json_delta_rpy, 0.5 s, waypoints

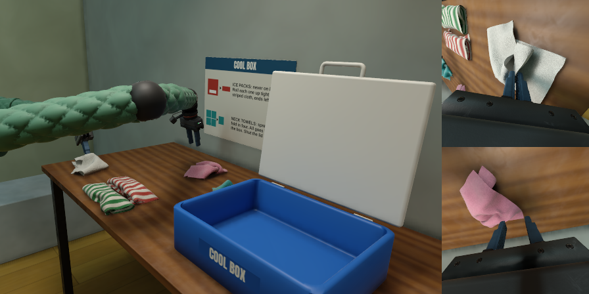R 978 -294 133, 21 0 -98, 10 99 2, 39. L 668 95 53, -12 -59 -80, 16 78 -60, 5. Camera -76 -1317 525, 74 61 -27, 64 -77 3

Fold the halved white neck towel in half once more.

{"right": {"position": {"x": -0.1, "y": -0.2, "z": 0.1}, "rotation": {"roll": 0.1, "pitch": 0.0, "yaw": 0.0}}, "left": {"position": {"x": 1.1, "y": 3.5, "z": -2.1}, "grip": 0.06}}
